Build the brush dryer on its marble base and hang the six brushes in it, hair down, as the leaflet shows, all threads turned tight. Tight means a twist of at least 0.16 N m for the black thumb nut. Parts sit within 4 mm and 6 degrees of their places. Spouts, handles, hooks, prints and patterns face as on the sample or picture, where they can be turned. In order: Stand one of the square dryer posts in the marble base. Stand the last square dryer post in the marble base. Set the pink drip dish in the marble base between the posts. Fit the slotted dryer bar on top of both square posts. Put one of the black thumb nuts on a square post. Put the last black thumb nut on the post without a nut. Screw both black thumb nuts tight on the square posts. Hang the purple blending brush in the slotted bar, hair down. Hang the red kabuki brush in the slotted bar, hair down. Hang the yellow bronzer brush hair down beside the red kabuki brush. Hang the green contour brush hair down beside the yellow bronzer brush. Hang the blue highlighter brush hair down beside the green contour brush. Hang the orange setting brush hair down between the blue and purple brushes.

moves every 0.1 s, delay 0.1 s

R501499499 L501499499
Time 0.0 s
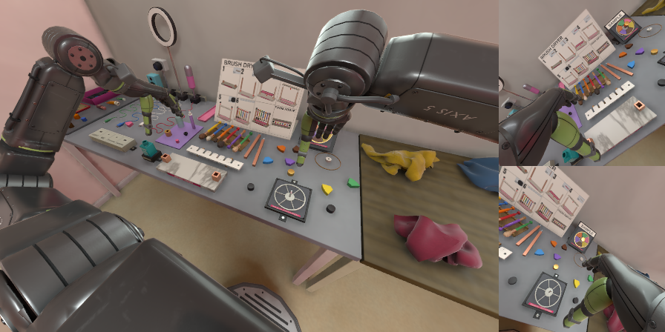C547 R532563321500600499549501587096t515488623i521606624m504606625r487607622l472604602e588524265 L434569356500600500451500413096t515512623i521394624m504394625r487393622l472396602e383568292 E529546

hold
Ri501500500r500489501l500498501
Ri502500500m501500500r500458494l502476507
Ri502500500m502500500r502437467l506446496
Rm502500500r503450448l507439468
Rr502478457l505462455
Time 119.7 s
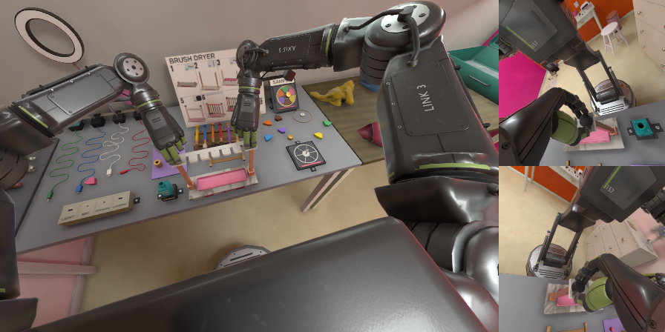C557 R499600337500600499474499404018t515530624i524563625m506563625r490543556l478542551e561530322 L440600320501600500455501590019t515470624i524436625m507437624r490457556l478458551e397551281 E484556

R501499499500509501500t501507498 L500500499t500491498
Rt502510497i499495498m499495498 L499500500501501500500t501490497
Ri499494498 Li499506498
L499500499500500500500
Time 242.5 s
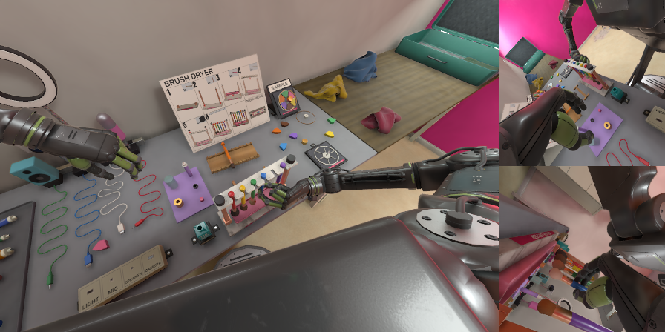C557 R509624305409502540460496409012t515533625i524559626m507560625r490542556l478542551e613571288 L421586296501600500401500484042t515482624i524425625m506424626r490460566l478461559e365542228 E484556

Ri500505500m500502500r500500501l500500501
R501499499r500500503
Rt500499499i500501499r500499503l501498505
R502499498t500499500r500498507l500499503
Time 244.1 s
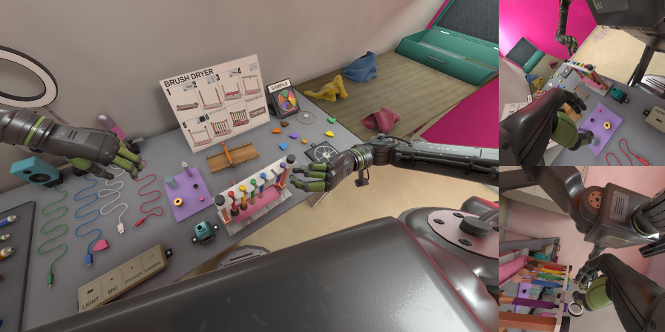C557 R529595307411537526462472412020t515529625i524564625m507565626r490540566l479539560e625550270 L421586296501600500401500484042t515482624i524425625m506424626r490460566l478461559e365542229 E484556

R478488538485503488500
R470498539486505488500
R465506538488506487500e476513546
R464512536489506486500
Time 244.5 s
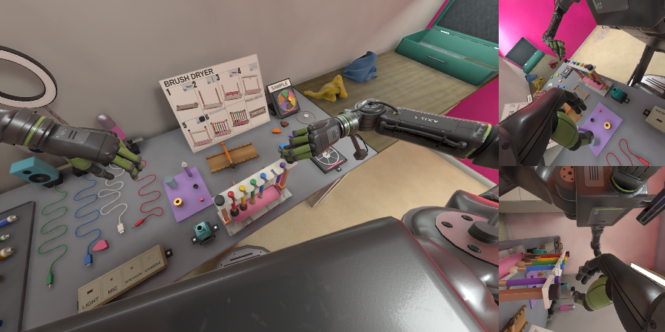C557 R519592323421558520452461421020t515529625i524564625m507565626r490540566l479539560e617557287 L421586296500600500401500484042t515482624i524425625m506424626r490460566l478461559e365542229 E484556

R465518531490506485500
R466523526490507485500
R468528523491508485500
R469532521491508484500
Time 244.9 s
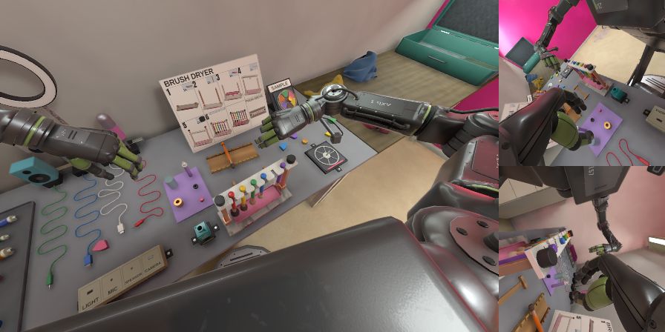C557 R505601337437576515437462432020t515529625i524564625m507565626r490540566l479539560e603560304 L421586296500600500401500484042t515482624i524425625m506424626r490460566l478461559e365542228 E484556

R470533519491508484500
R470533519491508485500
R470533520492508485500
R470533520492508485500
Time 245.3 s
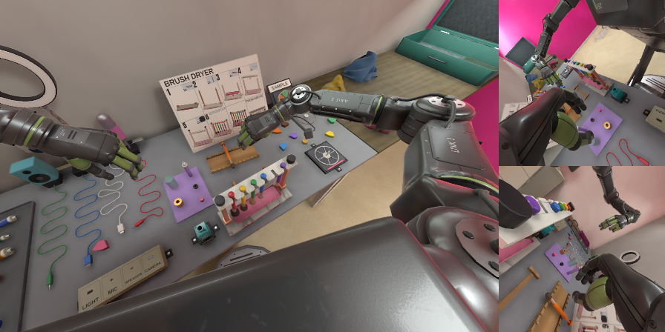C557 R494614345455589510424468443020t515529625i524564625m507565626r490540566l479539560e590561314 L421586296500600500401500484042t515482624i524425625m506424626r490460566l478461559e365542228 E484556

R470533519492508485500
R471534519492507485500
R475533517493506487500
R480532513494505490500
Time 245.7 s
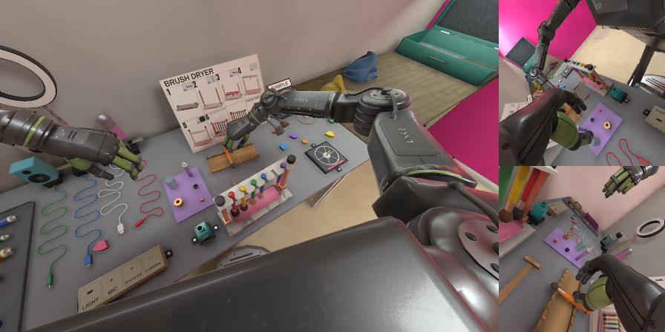C557 R482630353477597501413480456020t515529625i524564625m507565626r490540566l479539560e567563323 L421586296500600500401500484042t515482624i524425625m506424626r490460566l478461559e365542228 E484556

R488525507497503494500
R495517502499502497500
R500508500
hold
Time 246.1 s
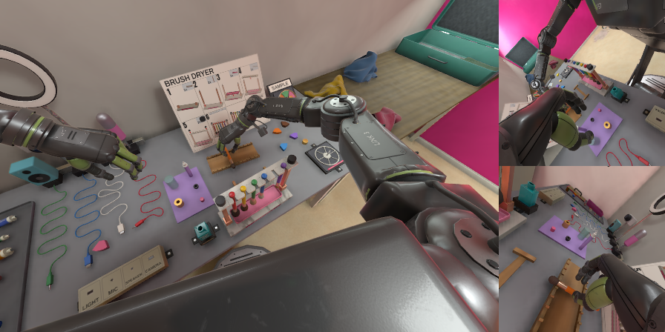C557 R476641357488599496409487462020t515529625i524564625m507565626r490540566l479539560e553568324 L421586295501600500401501484042t515482624i524425625m506424626r490460566l478461559e365542228 E484556

hold
hold
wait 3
R502498499
hold
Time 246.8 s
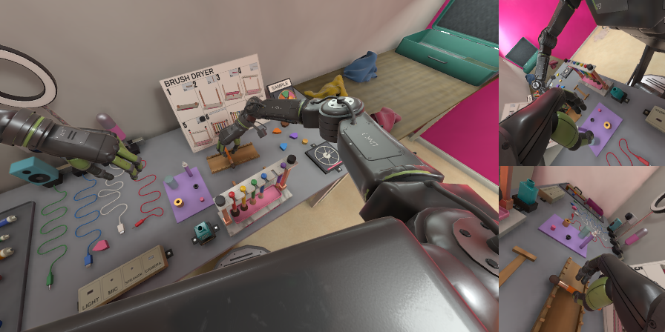C557 R476642357488599496408487462020t515529625i524564625m507565626r490540566l479539560e552569324 L421586296501600500401501484042t515482624i524425625m506424626r490460566l478461559e365542228 E484556

hold
hold
R501505499t500497500i500502501m500502500
R500511499
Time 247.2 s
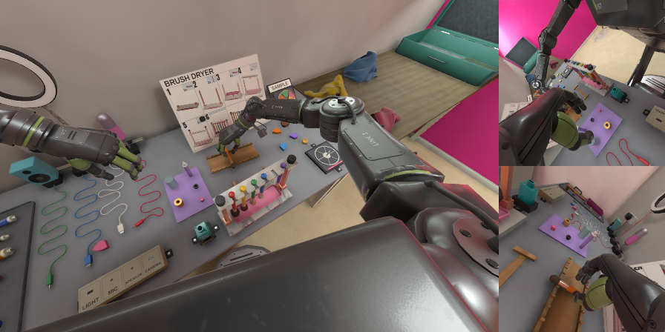C557 R476643357488599496408487462021t515529625i524565625m507565626r490540566l479539560e552569324 L421586296501600500401501484042t515482624i524425625m506424626r490460566l478461559e365542228 E484556

R500514499i500502500
R500514499
R500511499501499500500
R501508498
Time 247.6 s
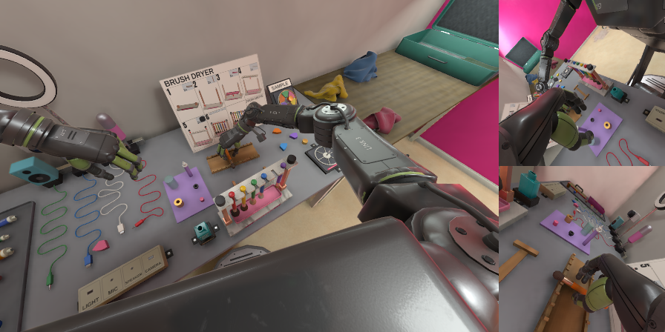C557 R475648357488599496409487462025t515527625i524567625m507567626r490540566l479539560e550573323 L421586296501600500401501484042t515482624i524425625m506424626r490460566l478461559e365542228 E484556

hold
hold
R501499499
hold
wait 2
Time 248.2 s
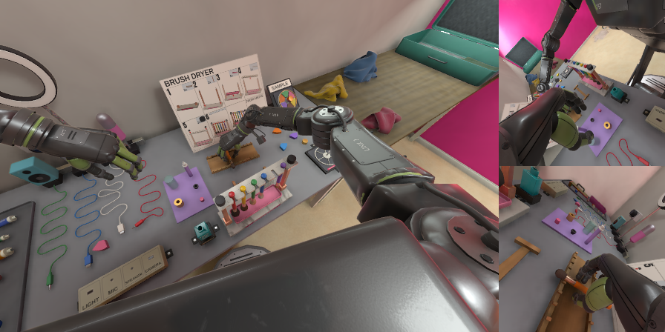C557 R476650357488599497409488461025t515527625i524567625m507567626r490540566l479539560e549574323 L421586296501600500401501484042t515482624i524425625m506424626r490460566l478461559e365542228 E484556

R501499499500501500500t500506500i500495500m500494500
hold
Rt500506500i500495500m500494499
R501498500500499501500t500505500i500495500m500494499
Rt500505500i500495500m500494500
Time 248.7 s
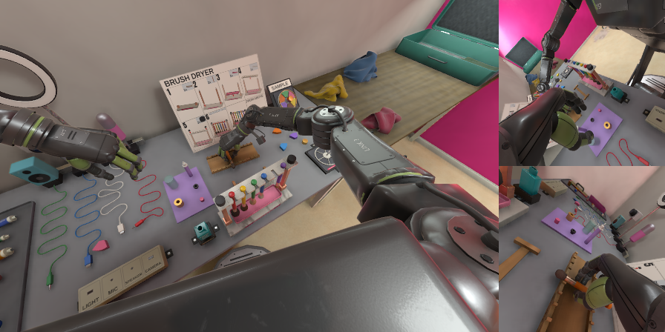C557 R475650357488599497408488462013t515533625i524562625m507560625r490540566l479539560e549574323 L421586296501600500401501484042t515482624i524425625m506424626r490460566l478461559e365542228 E484556

R501499499t500501500i500495500m499500500
hold
Rt500508498i499498499m500496498
Rt501513496i499496498m500493498r500500497l500500498
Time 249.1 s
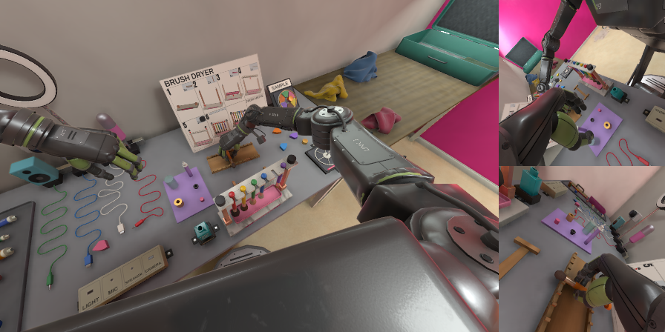C557 R475650357487599496409487461011t515533625i524558626m506560626r490540566l479539560e549574323 L421586296501600500401501484042t515482624i524425625m506424626r490460566l478461559e365542228 E484556

Rt501516495i498494497m500492497l501500497
R502498499r500500497
R502492499r500500497l501501497
R503485499t502514495r500500497
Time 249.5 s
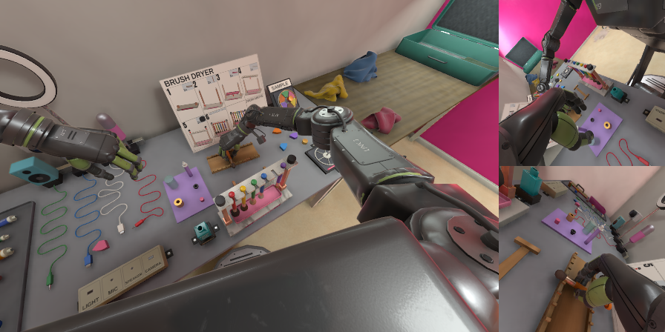C557 R476650357487599496409487461008t515535625i523558625m507558626r490540563l479539557e549574323 L421586296501600500401501484042t515482624i524425625m506424626r490460566l478461559e365542228 E484556

R512479497503500503500r500500497l500500498
R523478494506499506500r500500497l500500498
R537484491508498510500
R545492489510497513500r500501498l500501498
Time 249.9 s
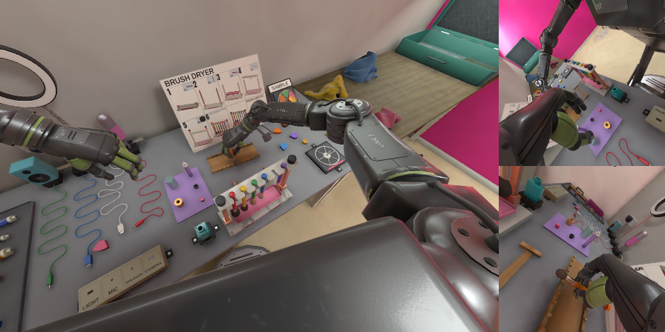C557 R480643356484599501410485460008t515535624i523558625m507558626r490540559l479540554e560569323 L421586295501600500401501484042t515482624i524425625m506424626r490460566l478461559e365542228 E484556

R550498488511497514500
R550499488511497514500
R549498488511497514500t501514496m499492497r500501499l500501499
R549497487511497513500
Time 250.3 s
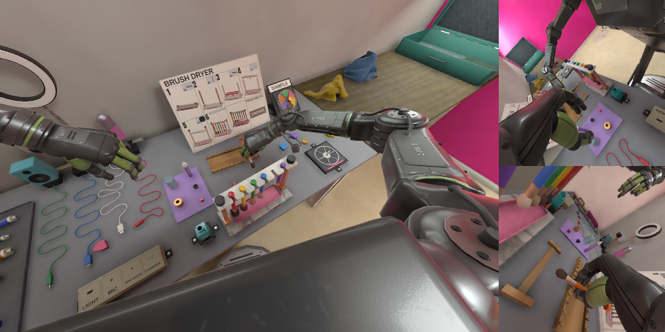C557 R502640351462591517416474452008t515535624i523558625m507558626r490541558l479541552e591572310 L421586296501600500401501484042t515482624i524425625m506424626r490460566l478461559e365542228 E484556

R548494485512497513500
R547490483513498513500r499501499
R545485480514498512500
R544482478514499512500
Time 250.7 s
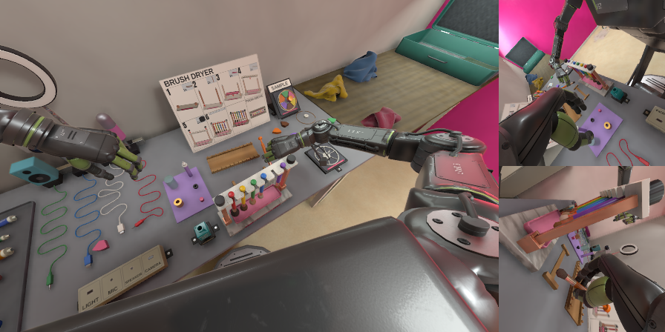C557 R519637346447579530423469445008t515535625i523558625m506558626r490542557l478541551e605573297 L421586296501600500401501484042t515482624i524425625m506424626r490460566l478461559e365542228 E484556

R541481477514500511500
R537483476515500511500
R530487472515501510500
R523491468516502509500
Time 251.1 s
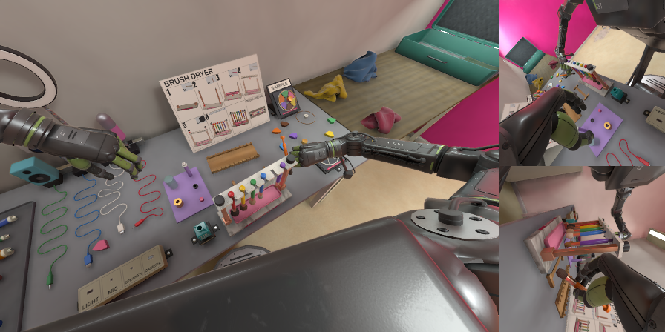C557 R538628336434558547428469437008t515535625i523558625m506558626r490542556l478542551e620562278 L421586296501600500401500484042t515482624i524425625m506424626r490460566l478461559e364542228 E484556

R514495465517502508500
R508500463517503507500
R503502461517504506500
R499502461517504506500
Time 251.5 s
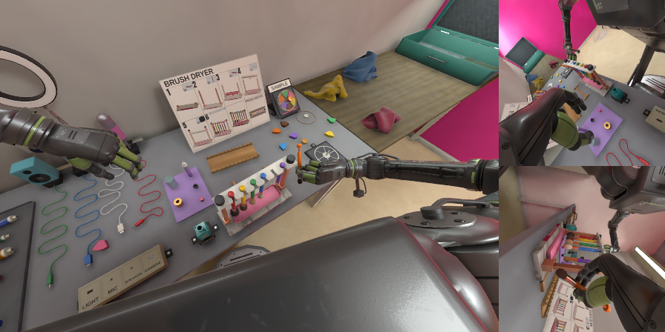C557 R544626324431540560429476434008t515535625i523558625m506558626r490542556l478542551e623556273 L421586296501600500401500484042t515482624i524425625m506424626r490460566l478461559e364542229 E484556

R492501463517504505500
R483500466518505504500
R470499470517506503500
R461498474516507502500
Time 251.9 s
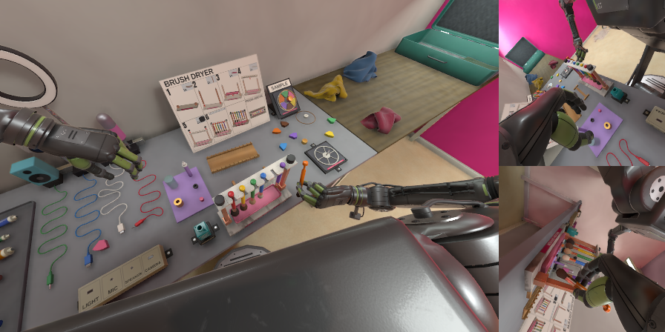C557 R541626309434518573425487435008t515535625i523558625m506558626r490542556l478542551e624555271 L421586296500600500401500484042t515482624i524425625m506424626r490460566l478461559e364542229 E484556

R459498481514506502500e494529507
R463498489512505501500t500514495i500494498m500492496r500501499
R473498498508503500500
R485498502503502500500
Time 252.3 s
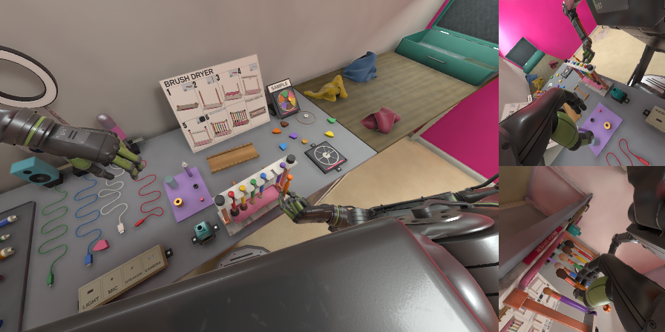C557 R523625301442500581419498442008t515535625i524558625m506558626r490543556l478542551e621569273 L421586296501600500401500484042t515482624i524425625m506424626r490460566l478461559e365542229 E484556

R494499503
hold
hold
hold
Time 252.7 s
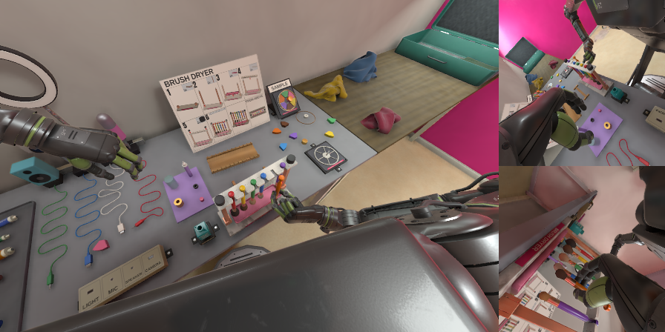C557 R520625302443499582418499443008t515535625i524558625m507557625r490543556l478542551e621570274 L421586296501600500401500484042t515482624i524425625m506424626r490460566l478461559e365542229 E484556

R500499499
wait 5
R500500500501500500500i499495499
hold
hold
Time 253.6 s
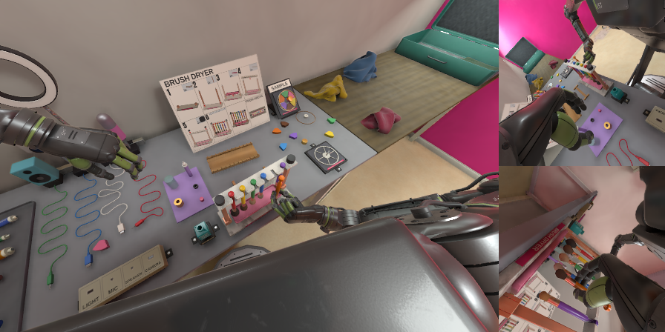C557 R520625302443498582418499443008t515535625i524558626m507558625r490543556l478542551e621570274 L421586296501600500401500484042t515482624i524425625m506424626r490460566l478461559e365542229 E484556

R500499499
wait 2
R498499502501500499500
R496498505
R494498508502500499500
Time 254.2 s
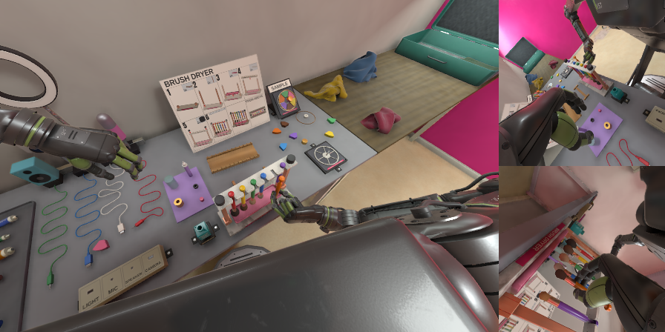C557 R520625303443498582418501443008t515535625i524558626m507558625r490543556l478542551e620571274 L421586296501600500401500484042t515482624i524425625m506424626r490460566l478461559e365542229 E484556

R494498509502500499500
R494498509
R494499509501500499500
R494500508
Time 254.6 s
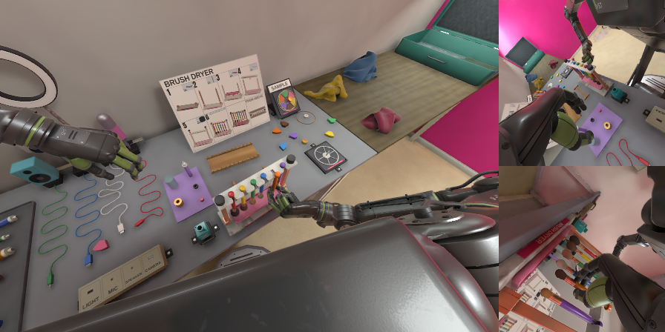C557 R518625306443497582418502443008t515535625i524558626m507558625r490543556l478542551e620572275 L421586296501600500401500484042t515482624i524425625m506424626r490460566l478461559e365542229 E484556

R495501507
R497501504
R499501502
R500501500
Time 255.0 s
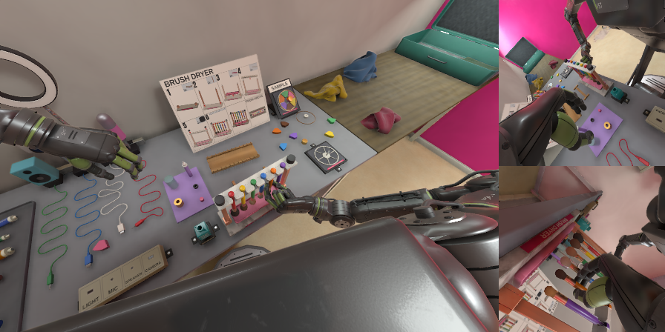C557 R515625309443497582418503443008t515535625i524558626m507557625r490543556l478542551e619574276 L421586296501600500401500484042t515482624i524425625m506424626r490460566l478461559e365542229 E484556

hold
hold
hold
Rt501511497i499496499m499493497
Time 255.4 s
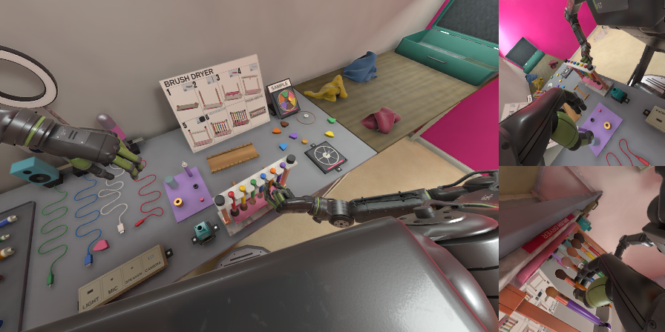C557 R515626310443497582418503443008t515535625i524558626m507557625r490543556l478542551e619574276 L421586296501600500401500484042t515482624i524425625m506424626r490460566l478461559e365542229 E484556

R500499499499500501500t500504499i500498500m500497499
Rt500499500i500501500m500501500
R500499499501500500500t500497500i500503500m500503500
R500499500501500499500t500496500i500505500m500505500
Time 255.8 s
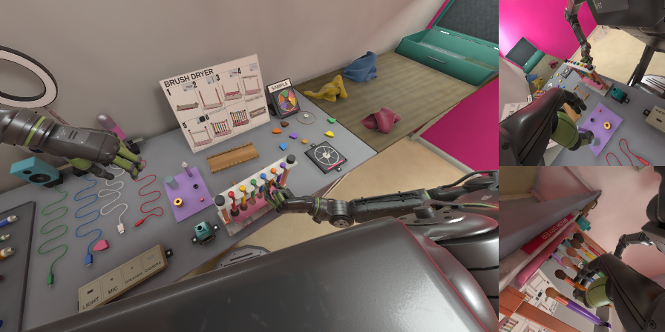C557 R515626310443497582418502443010t516533625i525559626m507558626r490543556l478542551e618574276 L421586296501600500401500484042t515482624i524425625m506424626r490460566l478461559e365542229 E484556

Rt500495500i500506500m500506500r500499502l500499503
Rt500497500i499503500r500498506
R501499499t500499500m500502500r500499504l501498506
Rr500497504
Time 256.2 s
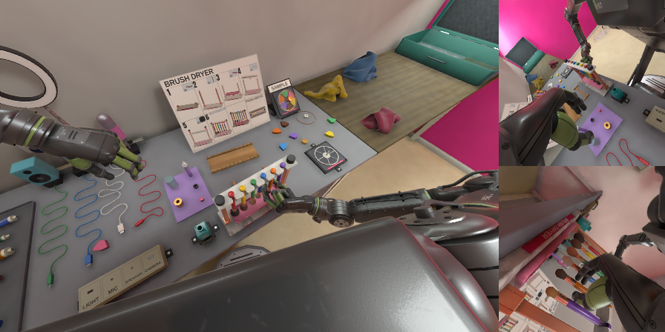C557 R515626310443497582418503443021t515528625i524564626m507565626r490541560l478540554e619574276 L421586296501600500401500484042t515482624i524425625m506424626r490460566l478461559e365542229 E484556

Rr500498504l500500503
Rl500500502
R501499497
R505500492r500501502
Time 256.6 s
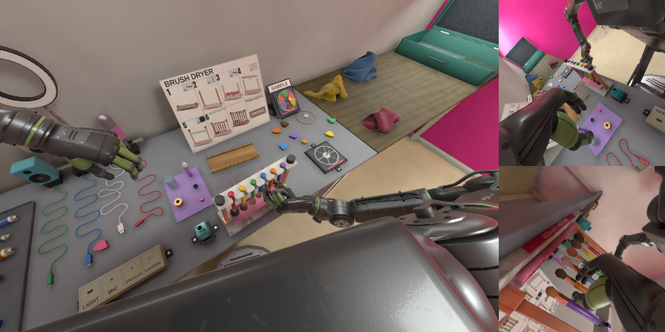C557 R515626310443497582418503443021t515529625i524564626m507565626r490539564l478539558e619574276 L421586296501600500401500484042t515482624i524425625m506424626r490460566l478461559e365542229 E484556

R510500486l501500501
R513499481
R514499480
R511500483
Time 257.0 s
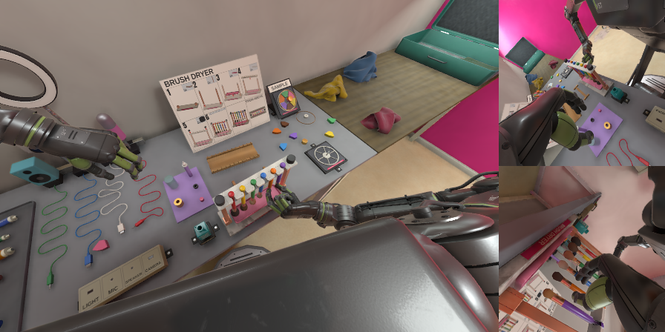C557 R519626305443497582418503443021t515529625i524564626m507565626r490540566l479539559e620571274 L421586296501600500401500484042t515482624i524425625m506424626r490460566l478461559e365542229 E484556

R508500488
hold
R501499498
hold
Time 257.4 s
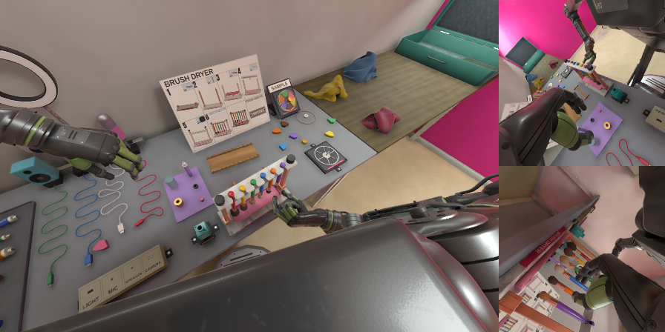C557 R523626300443497582418503443021t515529625i524564626m507565626r490540566l479539559e621569273 L421586296501600500401500484042t515482624i524425625m506424626r490460566l478461559e365542229 E484556

hold
R503498495i500501500m500501500
R505496490t500488500i500512500m500512500
R508495485
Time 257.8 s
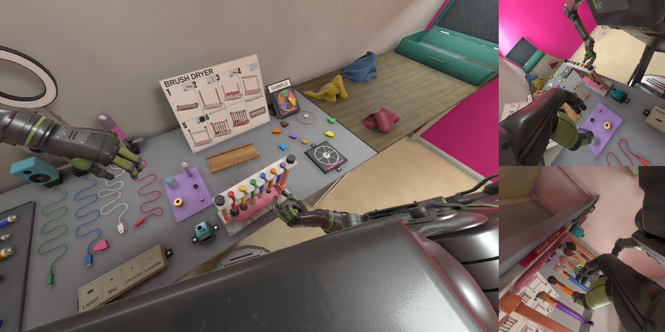C557 R523626298443497582418503443022t515528625i524565626m507566626r490540566l479539559e622568272 L421586296501600500401500484042t515482624i524425625m506424626r490460566l478461559e365542229 E484556

R509494482
R509493481
R509494482
R508495485
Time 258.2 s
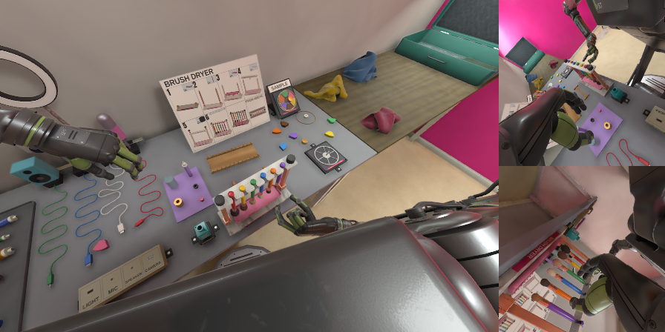C557 R527623291443497582418503443045t515517625i524576626m507577626r490540566l479539559e623564270 L421586296501600500401500484042t515482624i524425625m506424626r490460566l478461559e365542229 E484556

R506496489
R503497494
hold
hold
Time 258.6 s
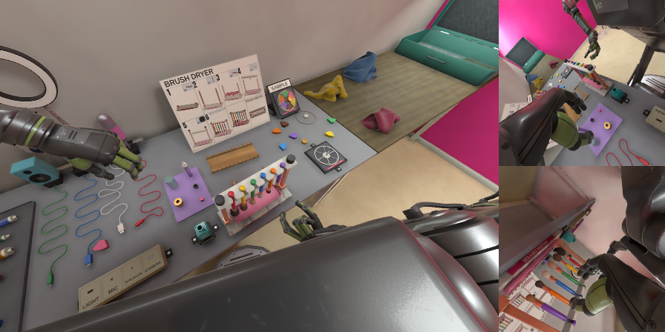C557 R529622287443497582418503443045t515517625i524576626m507577626r490540566l479539559e624562270 L421586296501600500401500484042t515482624i524425625m506424626r490460566l478461559e365542229 E484556

hold
hold
hold
hold
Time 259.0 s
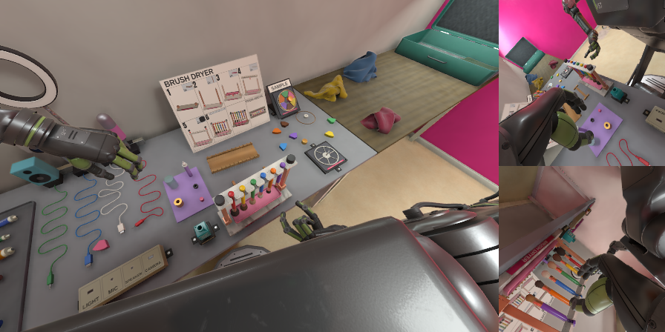C557 R529622287443497582418503443045t515517625i524576626m507577626r490540566l479539559e624562270 L421586296501600500401500484042t515482624i524425625m506424626r490460566l478461559e365542229 E484556

hold
hold
hold
hold
